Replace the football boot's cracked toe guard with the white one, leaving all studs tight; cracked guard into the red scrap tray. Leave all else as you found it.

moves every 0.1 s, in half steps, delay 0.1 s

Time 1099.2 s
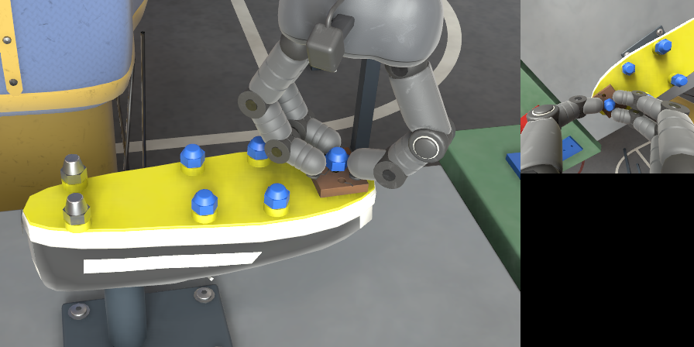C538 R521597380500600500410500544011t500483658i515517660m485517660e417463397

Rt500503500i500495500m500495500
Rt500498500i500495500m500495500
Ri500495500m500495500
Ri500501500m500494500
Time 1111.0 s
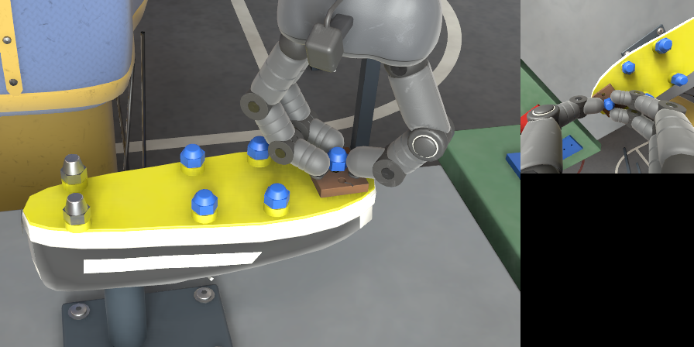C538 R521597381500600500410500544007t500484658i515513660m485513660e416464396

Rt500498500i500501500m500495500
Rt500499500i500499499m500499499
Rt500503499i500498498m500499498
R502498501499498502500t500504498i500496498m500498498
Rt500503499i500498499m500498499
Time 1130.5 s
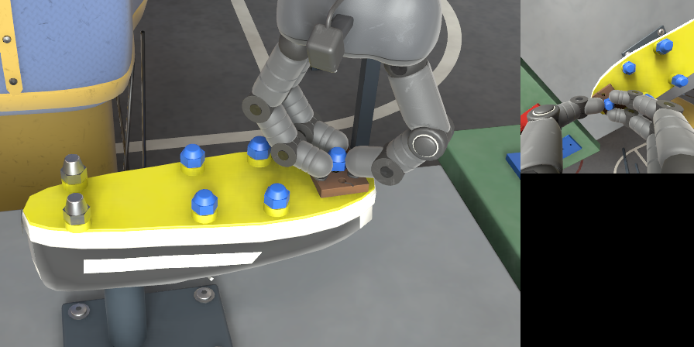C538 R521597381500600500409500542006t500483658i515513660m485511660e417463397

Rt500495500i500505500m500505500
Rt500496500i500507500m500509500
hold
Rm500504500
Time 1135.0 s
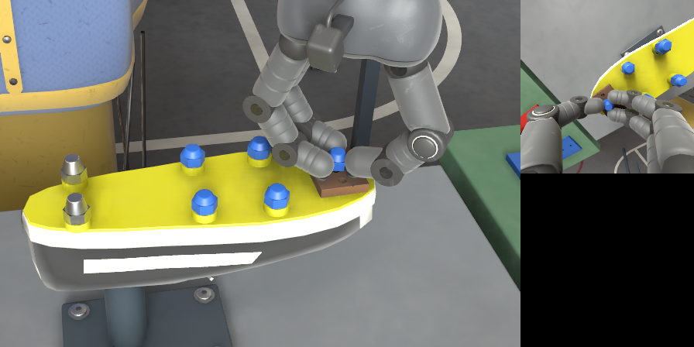C538 R520597381500600500410500543004t500484658i515510660m485511660e417463397

Rt500494501i500510501m500509500
Rt500494501i500510501m500509500
Ri500506500
Rm500502500
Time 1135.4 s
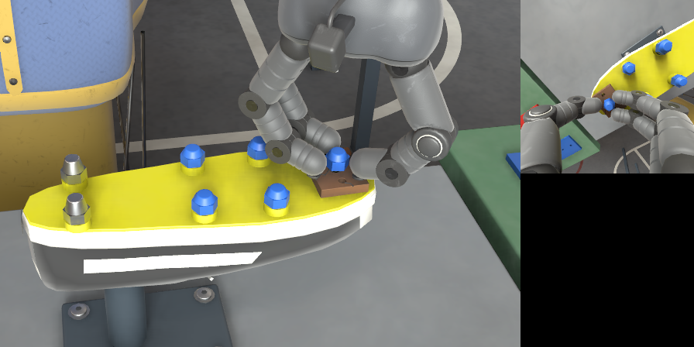C538 R521597381500600500410500543017t500480659i515518660m485519660e417463397

hold
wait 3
R499498502500502500500t500506500i500496500m500496500
Ri500495500m500495500
R500498503498502499500t500506499m500495500
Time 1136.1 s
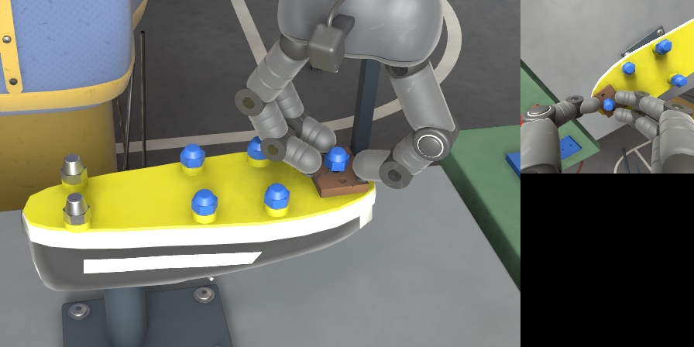C538 R520597381500600500410500544016t500480659i515519660m485519660e417463397

Rt500504499i500495500m500495500
Rt500503500i500495500m500495500
Rt500498500i500495500m500495500
Ri500495500m500495500
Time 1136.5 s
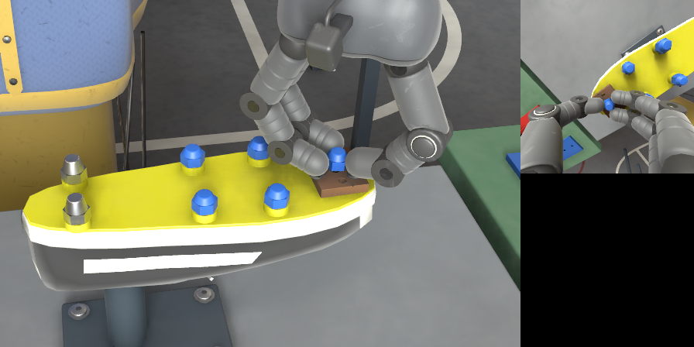C538 R521597381500600499410501544007t500485659i515513660m485513660e417463397

Ri500499500m500494500
Rt500501500m500499500
R499498502500498500500t500503499i500499499m500499498
Rt500505498i500497498m500498497
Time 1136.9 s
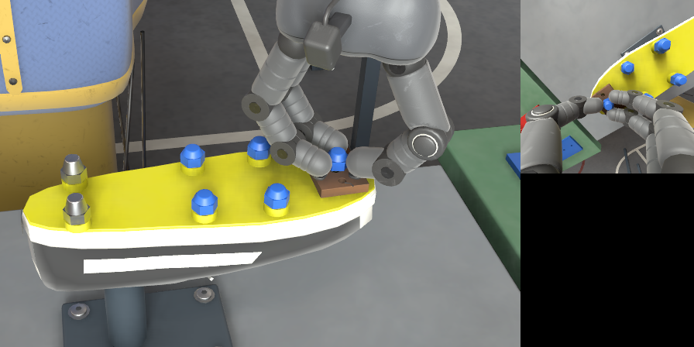C538 R520597381500600499410501544006t500483659i515511660m485511661e416463397

R502498501500498500500t500503498i500498499m500498498
R500498503500498500500t500501500i500499500m500499500
Rt500498501i500502501m500501501
Rt500496501i500503501m500502501
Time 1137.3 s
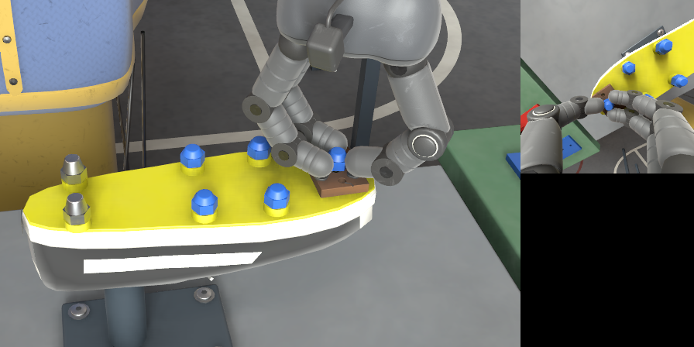C538 R520597381500600500410500543005t500483659i515511660m485511660e417463397

Rt500495500i500505500m500504500
Rt500495500i500505500m500505500
Rt500496500i500507500m500509500
Rt500499500m500507500
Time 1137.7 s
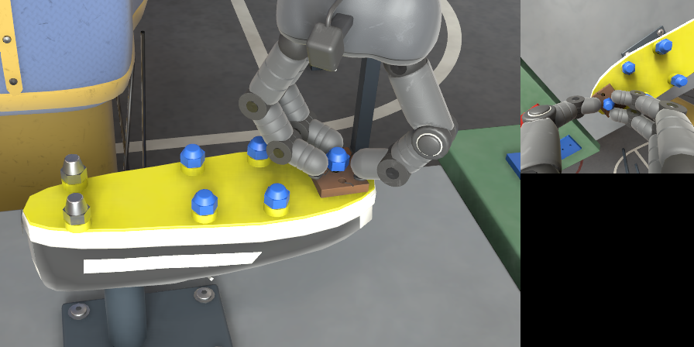C538 R520597381500600500410500543015t500478659i515516660m485515661e417463397

Rm500504500
hold
hold
R500498500500502500500
R500498500500504500500t500506500i500495500m500495500
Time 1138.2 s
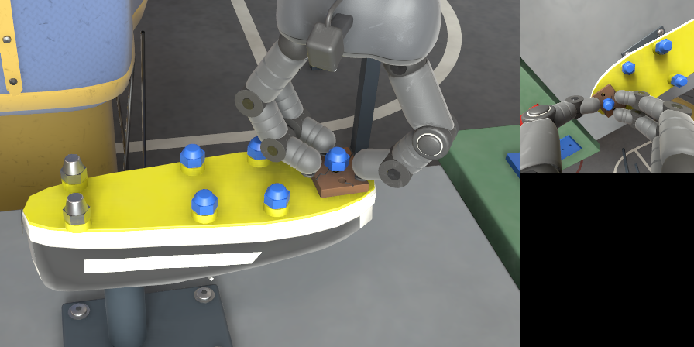C538 R520597381500600500410500543020t500478659i515520660m485521661e417463397

R500498500500504500500m500494500
Rt500506500i500495500
Rt500504500i500494500m500494500
Ri500495500m500494500
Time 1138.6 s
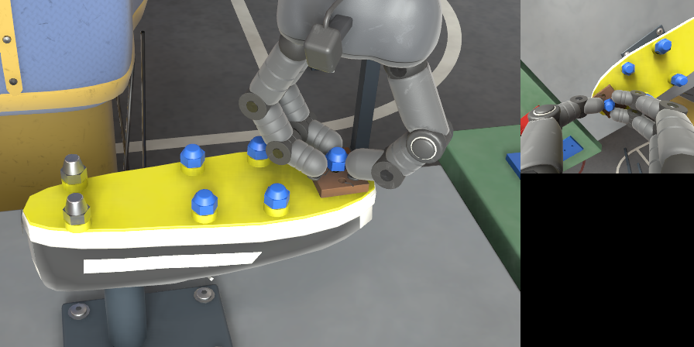C538 R521597380500600500411500545009t500484659i515515660m485515661e416463396

Rt500498499i500494499m500494499
Ri500494499m500493499
Rt500501499i500499499m500498498
Rt500505498i500500499m500498498
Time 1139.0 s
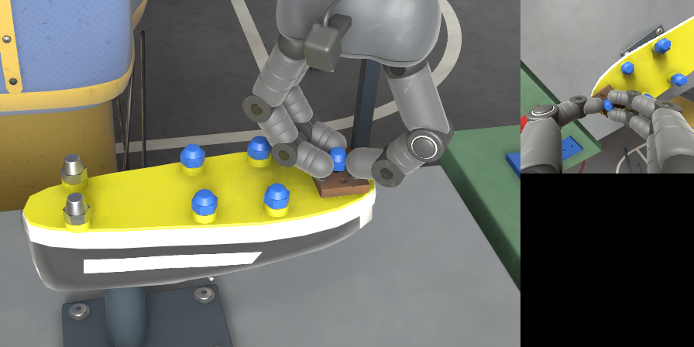C538 R520597381500600500411500545006t500483658i515510660m485511661e416463396

R502498501500498500500t500506498i500498498m500496497
R502498501500496500500
Rm500496498
R499496502500498500500t500501499i500499499m500498499
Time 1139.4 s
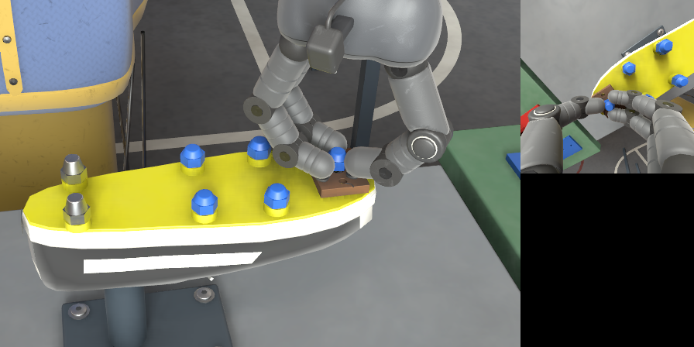C538 R521597380500600500410500543004t500485658i515510660m485512661e417463396

Rt500499500i500501500m500501500
Rt500497500i500502500m500502500
Rt500496500i500504500m500504500
Rt500495500i500505500m500504500
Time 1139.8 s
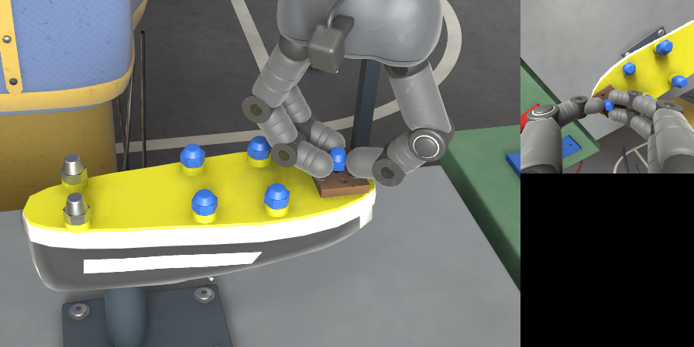C538 R521597380500600500410500543007t500483658i515512660m485514661e417463397

Rt500495500i500509500m500508499
Rt500497500i500507500m500507499
R500498503i500504500m500504499
Rm500501500
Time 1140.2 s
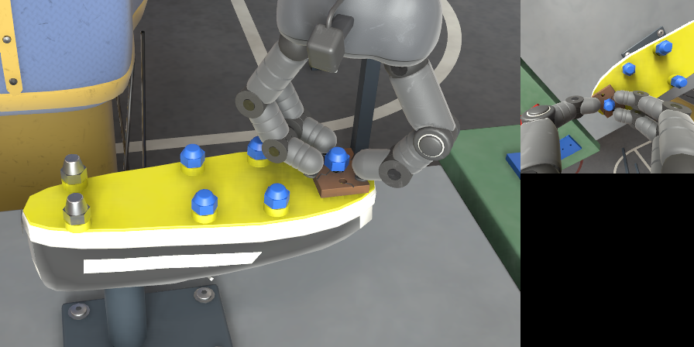C538 R521597380500600500410500543021t500478658i515520660m485521660e416463397

Rm500499500
hold
R500498503500502500500
R500500503500504500500t500504500i500497500m500497500
R500500503500504500500t500505500i500495500m500495500
hold
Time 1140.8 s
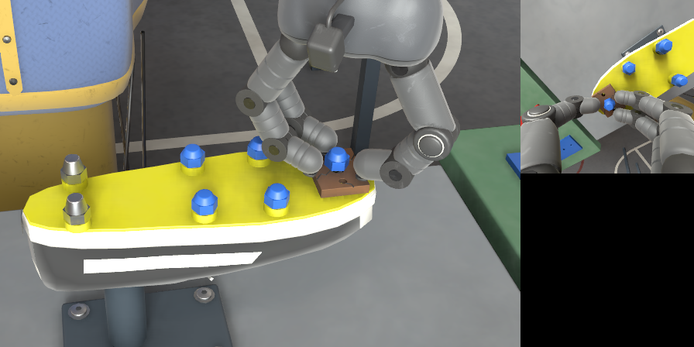C538 R521597381500600500410500544017t500480658i515519660m485519660e417464396

Rt500504500i500495500m500495500
Rt500503500i500495500m500495500
Rt500503500i500495500m500495500
Rt500504500i500495500m500495500
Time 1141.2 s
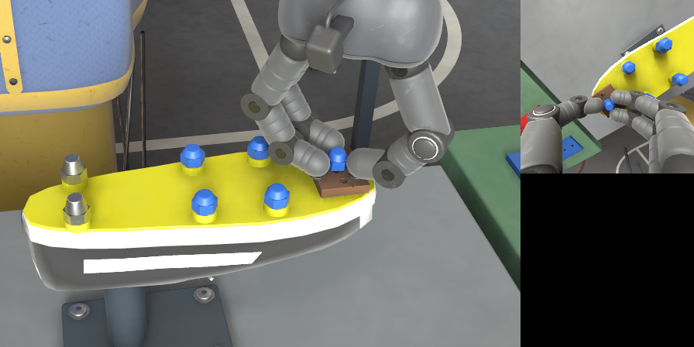C538 R521597381500600500411500545008t500484659i515514660m485514660e417464396

Rt500499500i500501500m500495500
Rm500495500
R500498503500498500500t500501499i500498499m500499499
R500498503500496500500t500504498i500496498m500499498
Rm500498498
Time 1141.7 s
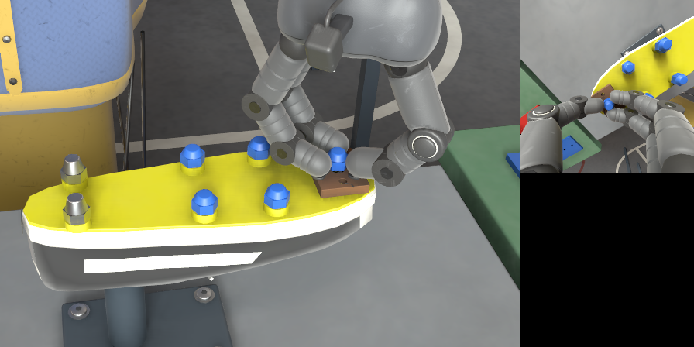C538 R521597381500600500410500544005t500484659i515512660m485511661e417464396

Rt500501500i500499500m500499500
Rt500498500i500502500m500500501
Rt500496500i500504500m500502500
Rt500495500i500505500m500503500
Rt500495500i500505500m500505500
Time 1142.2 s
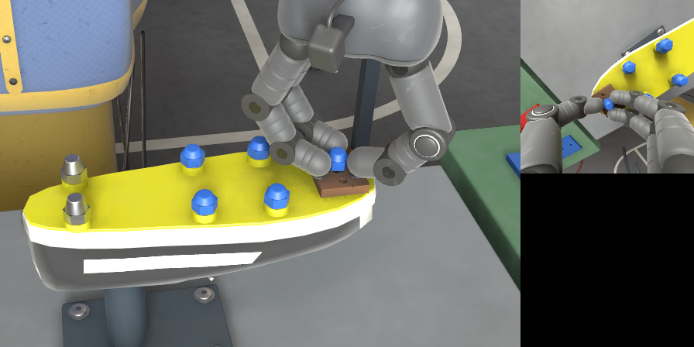C538 R521597381500600500410500543009t500482659i515514660m485512661e417463396

Rt500496500i500506500m500509500
Rt500498500i500504500
Rm500504499
hold
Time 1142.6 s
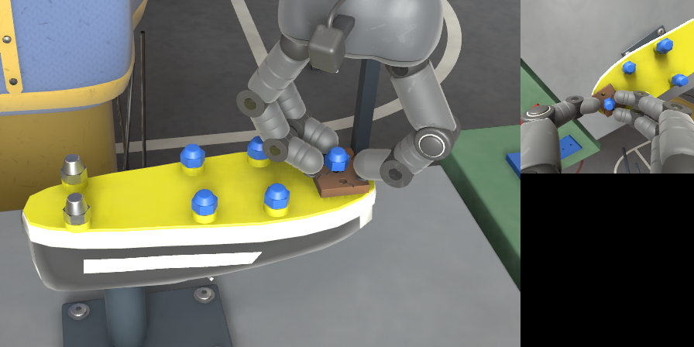C538 R521597381500600500410500543021t500478659i515520660m485520660e417464396

hold
R499498502
R497498500500502500500t500506500i500496500m500496500
Ri500495500m500495500
Rt500506500i500495500
Rt500504500i500495500m500495500
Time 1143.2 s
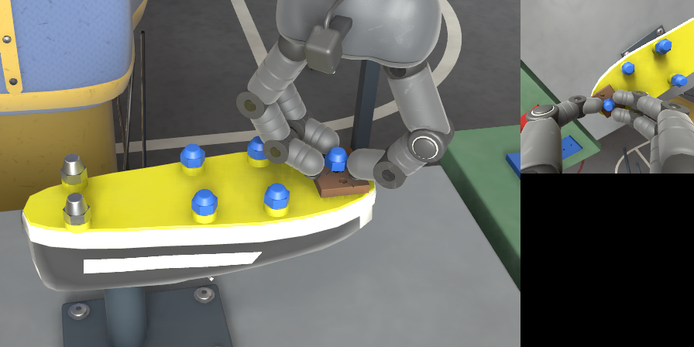C538 R520597380500600500410500544011t500483659i515516660m485516660e416464396

Rt500498500i500495500m500495500
R500498503i500495500m500495500
Ri500495500m500495500
Ri500495500m500495500
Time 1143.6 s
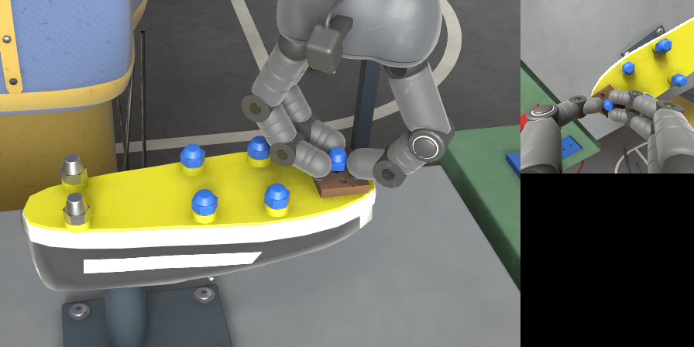C538 R520597381500600500410500544008t500482659i515511660m485512660e416464396

Rt500501500i500499500m500498500
Rt500503499i500499499m500499499
R502498501499498502500t500505498i500498498m500498498
Rm500497498
R502498501500498500500t500502498i500500498m500500498
Rt500497500i500506500m500505500
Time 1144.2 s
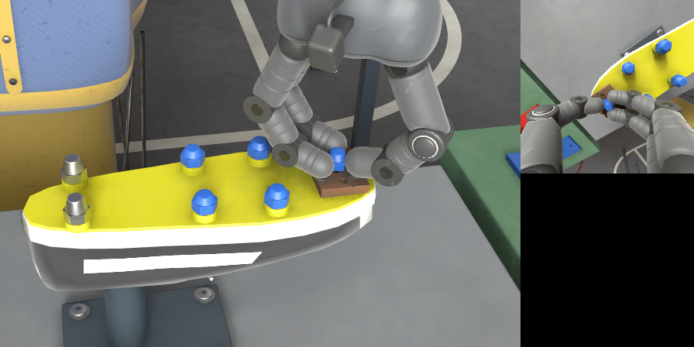C538 R520597381500600500410500543004t500484658i515510660m485511660e417463397

Rt500494501i500510500m500509500
Rt500494501i500510500m500509500
Ri500506500m500507500
Rm500502500
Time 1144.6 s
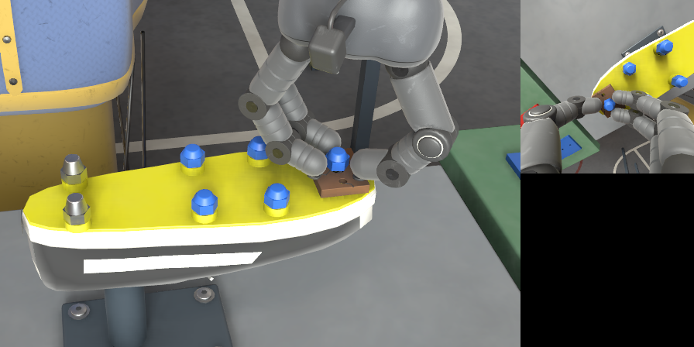C538 R521597380500600500410500543019t500479659i515520660m485520660e417463397

hold
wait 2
R499498502498502499500
R498498503498504499500t500505500i500496500m500496500
R499498504500504500500t500506500i500495500m500495500
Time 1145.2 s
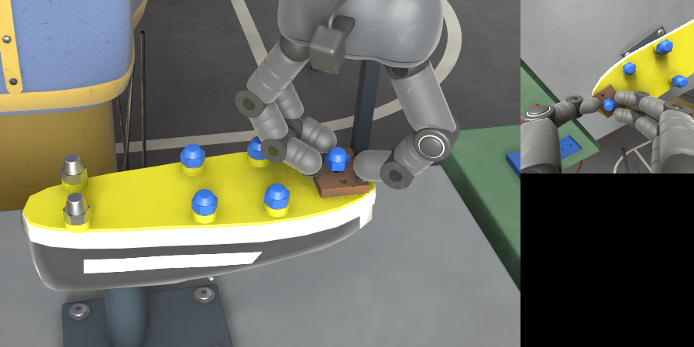C538 R521597380500600500410500543021t500477659i515521660m485521660e417463396

Rm500495500
Rt500504500i500495500m500495500
Rt500503500i500495500m500495500
Rt500498500i500495500m500495500
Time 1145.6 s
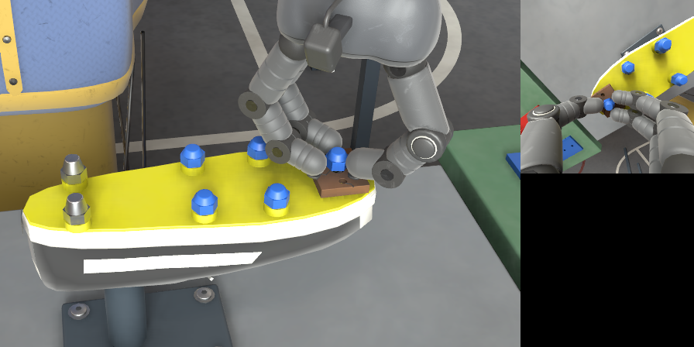C538 R521597381500600500411500545010t500483659i515516660m485515660e416464396

R499498502i500495500m500495500
Ri500501500m500495500
Rt500501500i500500499m500499500
Rt500504499i500499499m500499499
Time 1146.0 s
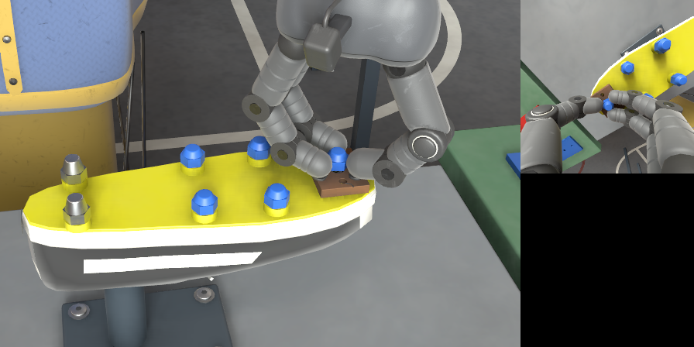C538 R520597381500600500411500545007t500482659i515512660m485511661e416464396

Rt500506498i500496499m500497498
R502498501500498500500i500496499
R499498502500496500500
Rt500501499i500499499m500498499
R499498502500498500500t500499500i500501500m500500501
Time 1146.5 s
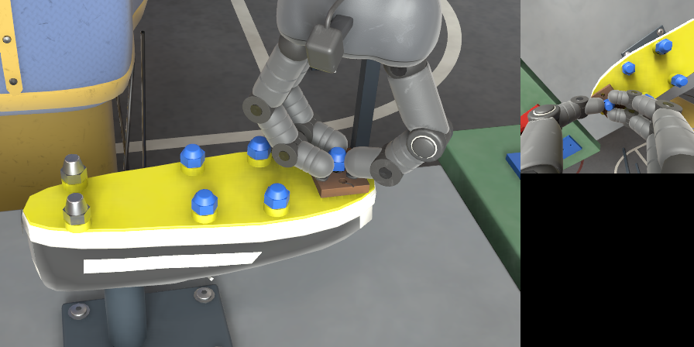C538 R520597381500600500410500543004t500484658i515510660m485511660e416463396

Rt500498500i500502500m500502500
Rt500497500i500504500m500503500
Rt500496500i500505500m500505500
Rt500494500i500508500m500510500
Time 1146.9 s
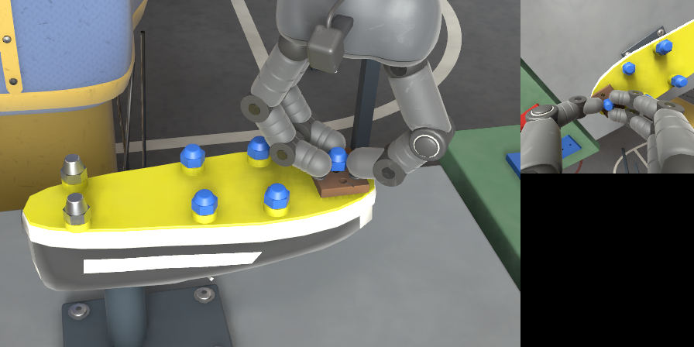C538 R520597381500600500409500543010t500481659i515514660m485514661e416463396

Rt500497500m500510499
hold
Rm500502500
Rm500499500
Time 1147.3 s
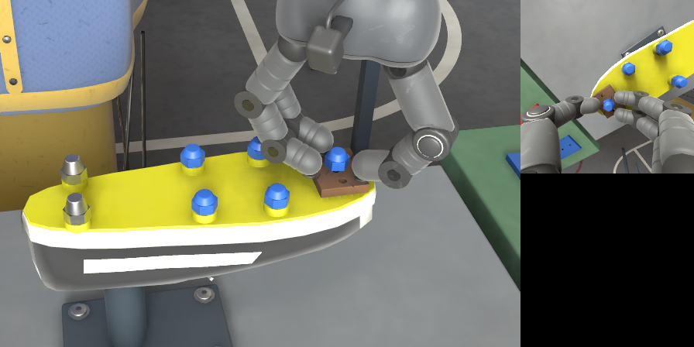C538 R520597381500600500409500543021t500478659i515520660m485522660e416463396

hold
R500498503500502500500m500498500
R500496503500504500500
R500496503500504500500t500505500i500496500m500495500
R500498503
R500498503500502500500i500496500m500495500
